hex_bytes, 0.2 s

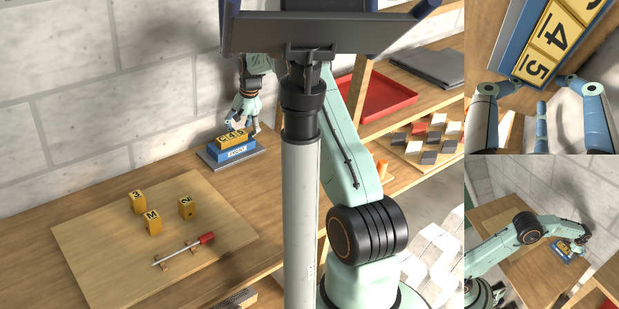R 61 863 1218, -5 99 9, -61 -11 79, 53, tips 0 -35 147, 29 17 146, -30 17 146. Base. Camera 904, 2 62 78, 100 -3 0

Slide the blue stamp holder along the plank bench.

8C68048028008008009FF800800800800800800800800800800800800
